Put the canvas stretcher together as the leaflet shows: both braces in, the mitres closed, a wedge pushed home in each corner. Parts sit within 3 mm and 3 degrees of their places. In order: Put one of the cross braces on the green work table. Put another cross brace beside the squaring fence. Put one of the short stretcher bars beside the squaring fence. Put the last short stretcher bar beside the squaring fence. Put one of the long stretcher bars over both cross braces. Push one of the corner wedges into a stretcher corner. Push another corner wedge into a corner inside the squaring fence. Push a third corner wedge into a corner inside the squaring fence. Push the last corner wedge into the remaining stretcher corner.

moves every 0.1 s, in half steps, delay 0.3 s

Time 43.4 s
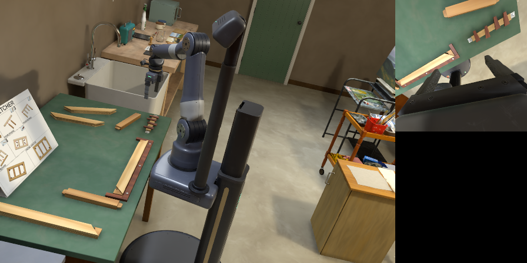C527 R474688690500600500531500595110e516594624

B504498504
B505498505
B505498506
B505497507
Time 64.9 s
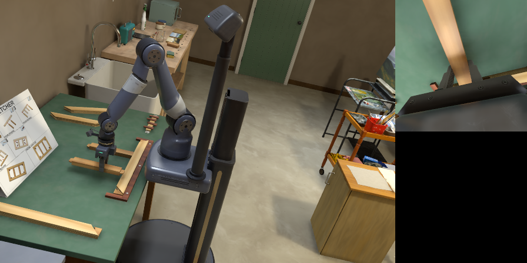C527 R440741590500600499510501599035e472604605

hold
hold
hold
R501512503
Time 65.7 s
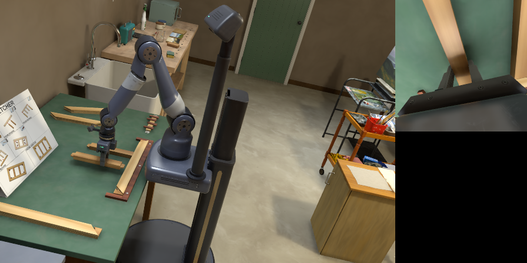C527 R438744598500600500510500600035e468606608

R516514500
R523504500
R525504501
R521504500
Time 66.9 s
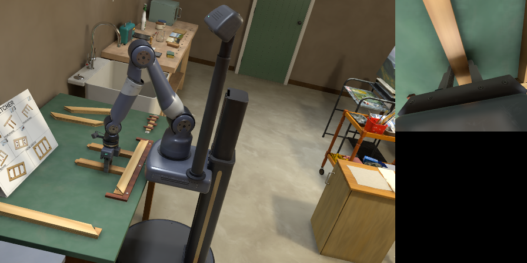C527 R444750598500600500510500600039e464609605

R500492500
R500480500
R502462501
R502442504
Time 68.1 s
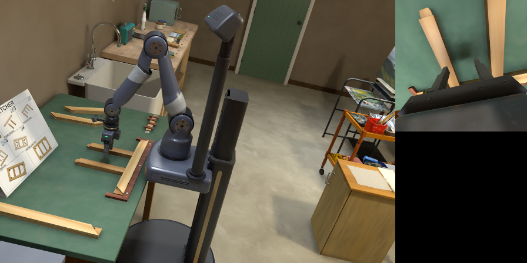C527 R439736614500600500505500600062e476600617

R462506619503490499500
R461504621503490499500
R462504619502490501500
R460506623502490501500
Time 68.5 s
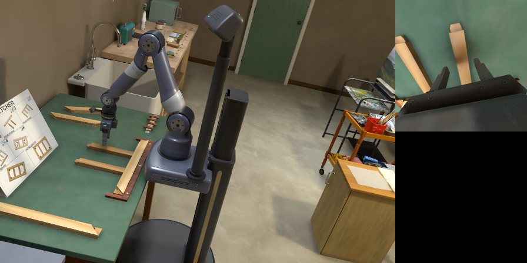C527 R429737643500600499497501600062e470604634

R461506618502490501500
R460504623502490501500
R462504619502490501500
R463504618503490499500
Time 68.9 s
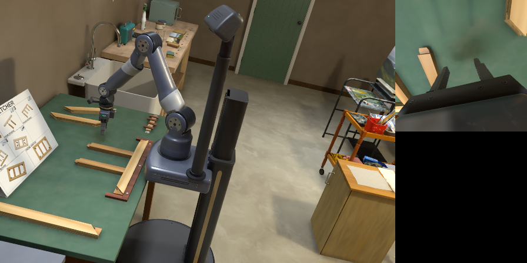C527 R421738669500600499489501599062e466611648

R461504621501490498500
R461504618500490500500
R460504620502490501500
R462504617502490501500
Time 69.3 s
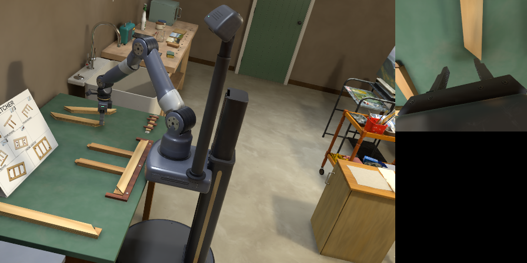C527 R412739695501600500482501598062e461620661

R462504617502492501500
R464504613502492501500
R470502591502492501500
R479500564502494501500
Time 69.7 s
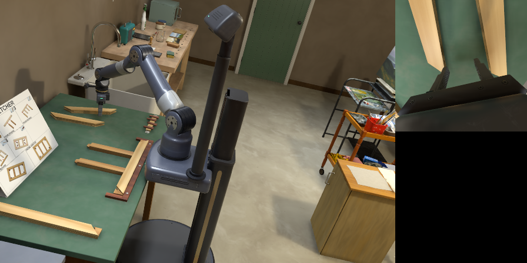C527 R404741721501600499475501597062e457636674

R489498535
hold
hold
hold
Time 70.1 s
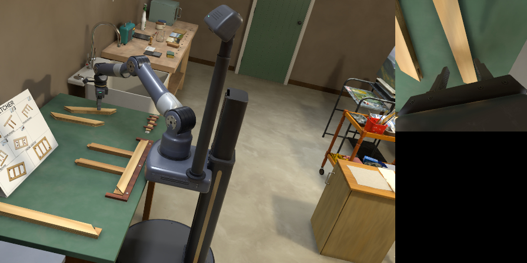C527 R399741736501600500470501596062e455649682

hold
hold
R501496498
hold
hold
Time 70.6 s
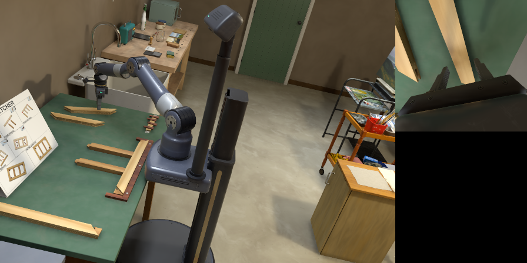C527 R399741736500600500471500596062e455649682

R501498498
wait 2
R500506500
R499516502
R499530502
R500536500
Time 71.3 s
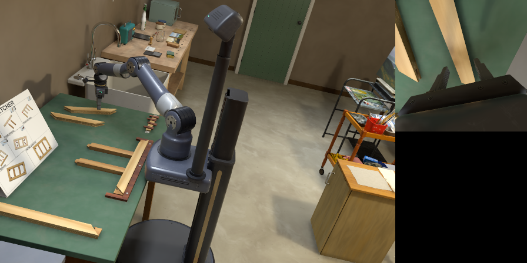C527 R399741736500600500471500596062e455649682

R503532499
R503520499499500502460
R501508498499500502460
R501500498500500500460
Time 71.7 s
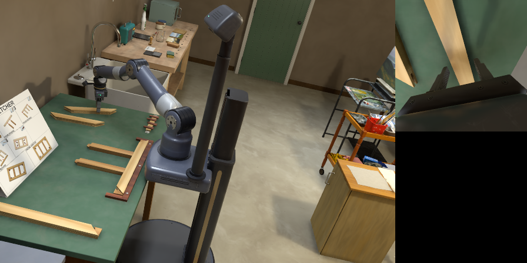C527 R398748737500600500471500596062e454654683

R501498498500500500460
R503498499500500500460
R503498499500500500490
R501496498502500501490
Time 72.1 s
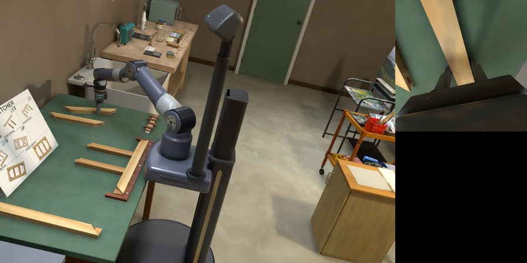C527 R398750737500600500471500596042e454655683

R501484498502500501490
R501470498500500500500
R506452494
R512444484500502500500
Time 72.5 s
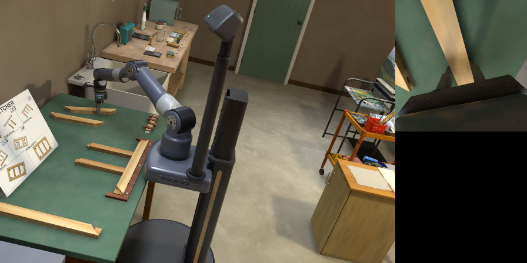C527 R398749737500600500471500596041e454655683

R527456458500506500500
R544478433500512500500
R556492412500514500500
R563500400498516499500
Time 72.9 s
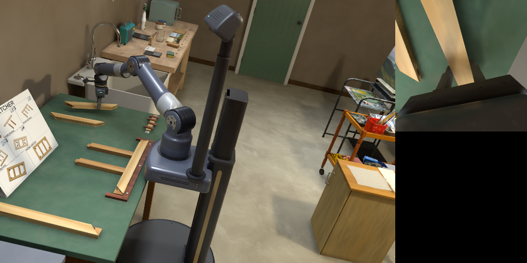C527 R401739733500600500472500596041e457643680

R566502395498516499500
R568504396498518499500
R566504395500518500500
R566504395500516500500
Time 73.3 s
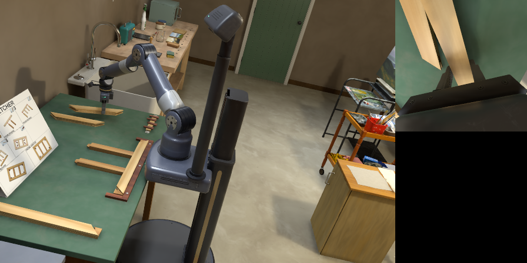C527 R414739713500600500484500599041e463625670

R567504398498516499500
R566504400497516501500
R563502400497516501500
R561502408498516499500
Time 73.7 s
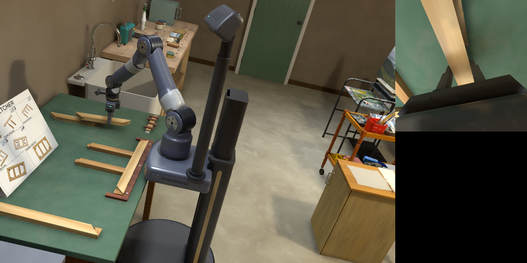C527 R426740693500600501495499600041e467616661

R544502433498512499500
R527502458498506499500
R514500480
R506500494500500500500
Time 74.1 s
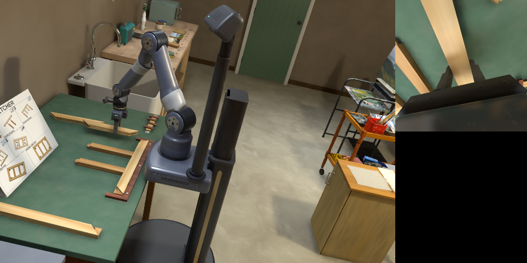C527 R439741673500600500507500600041e473608652

hold
R500498500
hold
hold
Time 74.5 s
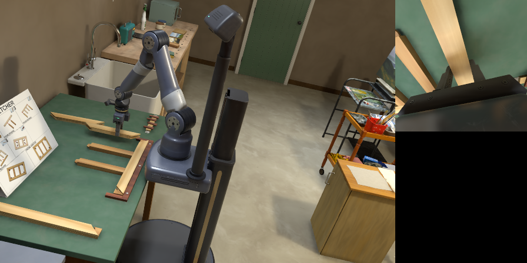C527 R441741669500600500509500600041e474606649

R499500502
hold
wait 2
R503512506
R504524514500502500500
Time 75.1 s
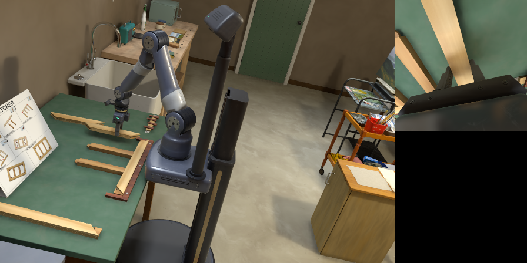C527 R441741669500600500509500600041e473606649

R505534515
R508536510
R516528505
R525514501
R536504498
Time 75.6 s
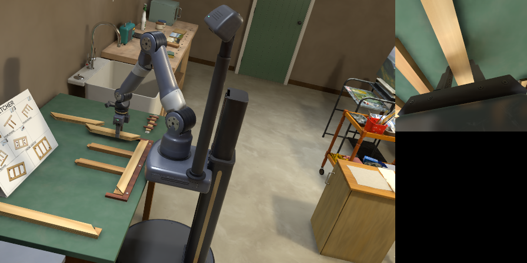C527 R442747671500600500510500600041e469611654

R541502496
R539502497
R534502497
R525502496
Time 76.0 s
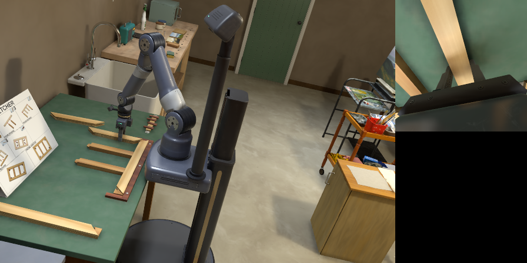C527 R447750672500600500510500600041e471610656

R518502497
R512502500
R507502500
hold
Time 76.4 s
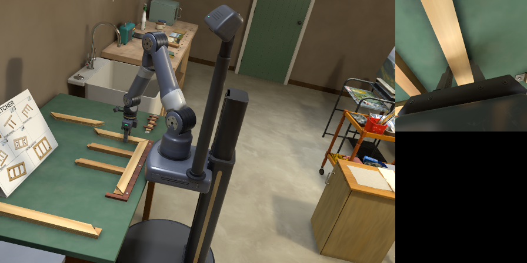C527 R453750671499600500510500600041e473609656

hold
R508502498501500498516
hold
R504502500
hold
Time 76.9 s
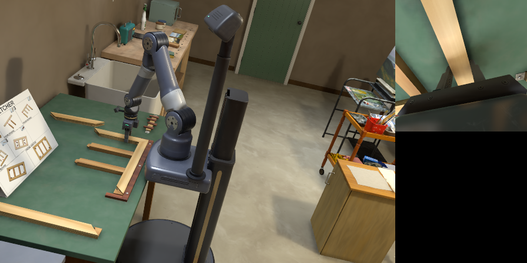C527 R453750671499600500510500600041e473609657

R500492500
R500480500
R500464500
R500446500
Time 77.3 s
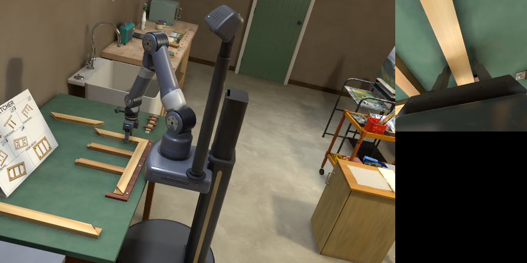C527 R454750671500600500510500600057e473610657

R490442501500510500500
R473454507500528500500
R449474516500552500504
R427494522497574501500
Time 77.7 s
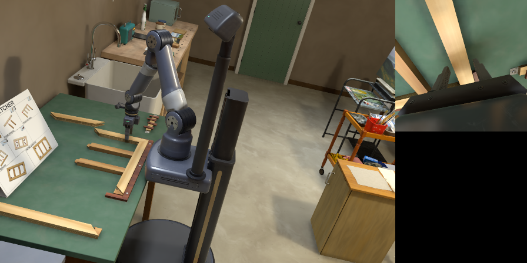C527 R454742671500600500510500600057e479605652

R415504527497586501500
R409506528500592500500
R408504527500594500500
R408504527500594500500
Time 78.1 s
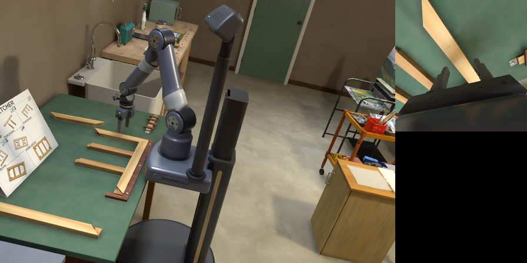C527 R444736674500600500545500589061e478604650

R409506528502592501500
R408506527502594501500
R409504528499594502500
R407504529499596502500
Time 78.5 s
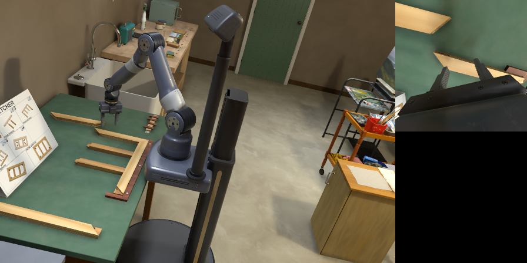C527 R424737680501600500592500540061e468611653

R409504528502592501500
R408504527502594501500
R410504526501594503500
R408504527499596502500
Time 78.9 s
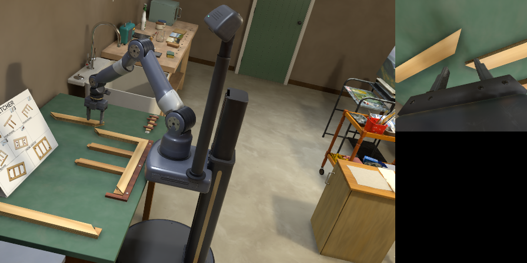C527 R401739687501600500593499463061e454625657

R411504529499592502500
R414504528502588501500
R429502523502574501500
R450500515502552501500
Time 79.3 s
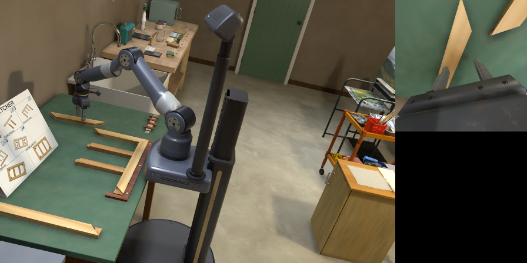C527 R381740693501600499547499412061e444640660

R473498507501528503500
hold
hold
R502498501500500500500
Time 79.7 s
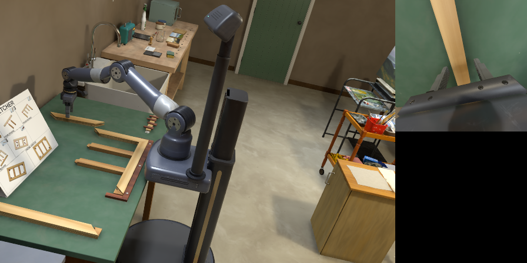C527 R367741697501600500501500400061e439654661

hold
hold
R505506503
R509516505
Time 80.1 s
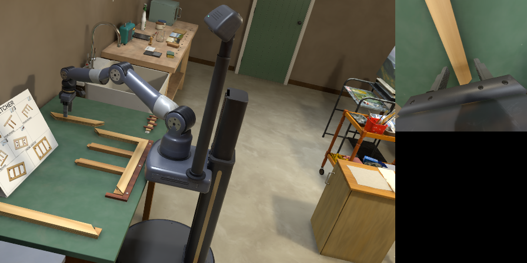C527 R367741697500600500499500400061e439654662

R510528503
R508534502
R505530503
R503520502500500500460
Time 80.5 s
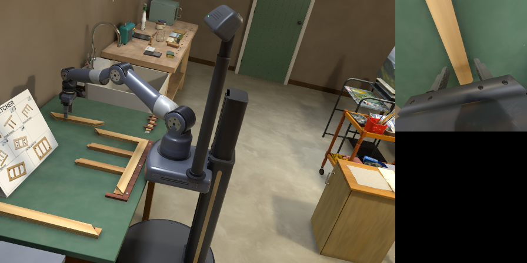C527 R368744698500600500499500400061e439655662

R503510499500500500460
R501500498502500501460
R501498498502500501460
R500498500500500500460
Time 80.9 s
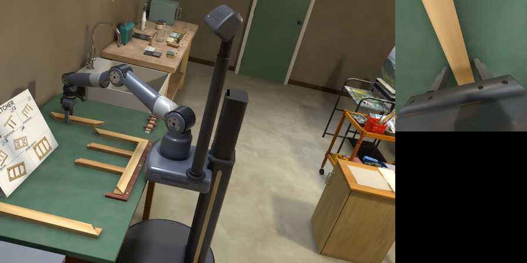C527 R368750698500600500499500400060e438658663

R503498499500500500490
R503496499500500500490
R501486498500500500490
R501472498
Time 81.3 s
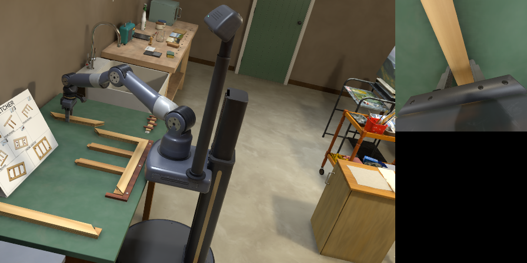C527 R368750698500600500499500400042e438658663

R505452496500498500500
R510444487500492500500
R522456467500474500500
R539476442500454500500
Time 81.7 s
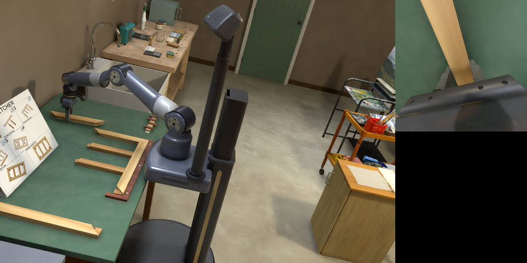C527 R368746698500600500499500400041e439654662

R554490420500438500500
R561496408500428500500
R564500403498422499500
R566500404499422497500
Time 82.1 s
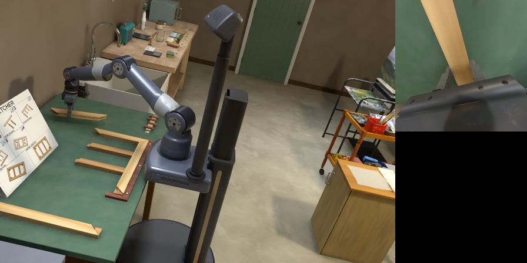C527 R373739691500600500518500402041e442643658

R567500402499422497500
R566500400500422500500
R564500403500424500500
R563500405498424499500
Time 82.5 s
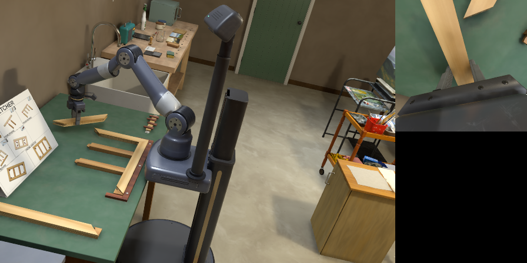C527 R386739671500600500568500426041e448627648

R559502400499428497500
R552502399500432500500
R547500396500434500500
R542500397498440499500
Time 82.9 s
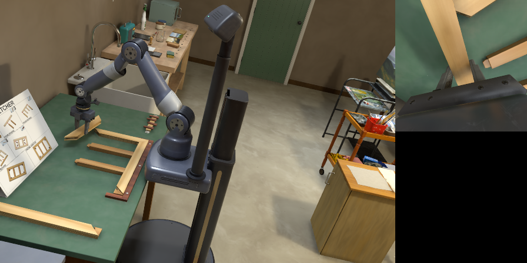C527 R401739647500600500599500483041e456615634

R540500392498440499500
R538502392500442500500
R538502392500442500500
R538502395498442499500
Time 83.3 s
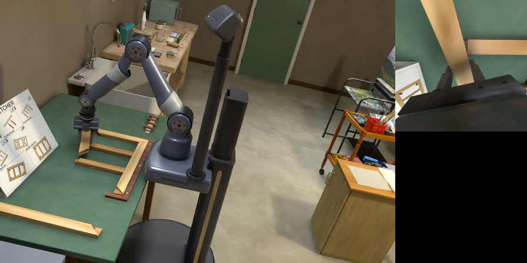C527 R410740627500600500597500526041e459611625

R539500393498440499500
R539500393500442500500
R539500391500442500500
R538500392498440499500
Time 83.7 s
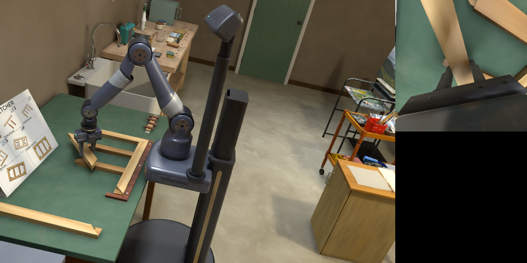C527 R418740603500600500576500565041e462609612

R535500397498442499500
R531500407497448501500
R525500429497462501500
R516500456500478500500
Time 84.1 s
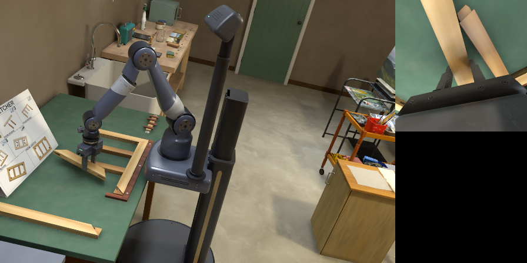C527 R426741580500600501540499592041e466609599

R507500481500490500500
hold
hold
hold
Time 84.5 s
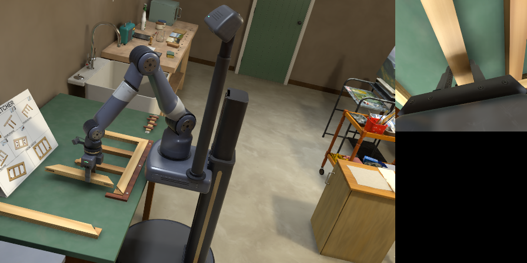C527 R432741563500600500510500600041e470611590

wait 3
R502498504
hold
R501496503
hold
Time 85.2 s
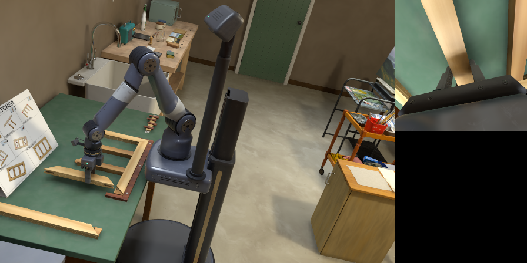C527 R432741563500600500510500600041e469611590

hold
R498512503
R494526506
R495536504
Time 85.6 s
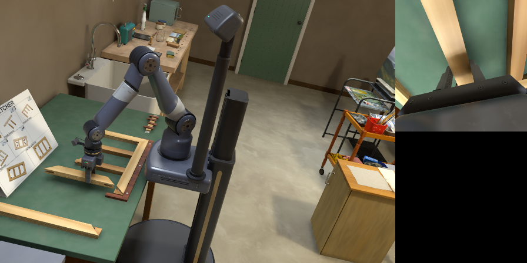C527 R432741563500600500510500600041e470611590

R501536503
R514526499
R525512496499498502500
R534504497
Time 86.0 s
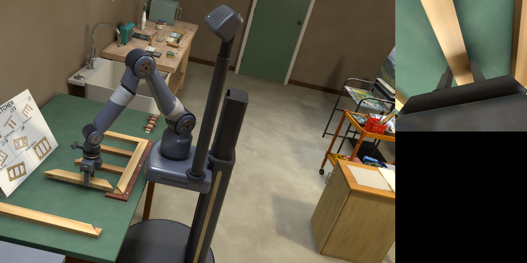C527 R431748564500600500510500600041e465615588

R552504498
R559502498
R539500497
R522500499
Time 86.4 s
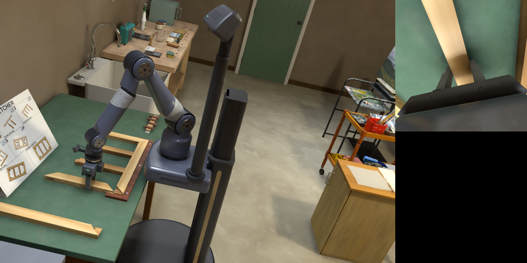C527 R436750563499600500509500600042e467614586

R516500500
R511500502
hold
hold
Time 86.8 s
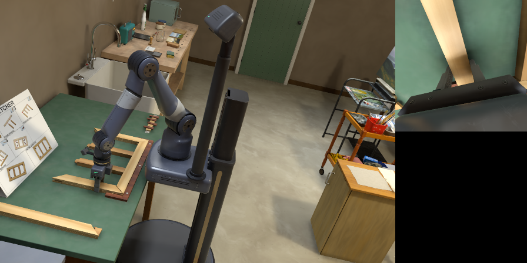C527 R442750562499600500509500600041e469614584

R503500502
hold
R506500501
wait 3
R505500503501500498516
hold
hold
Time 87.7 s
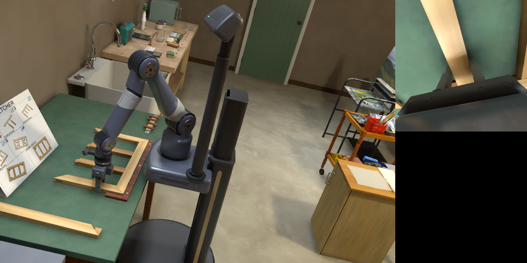C527 R443750562499600500509500600041e470613584

hold
R500492500
R502480501
R502462501
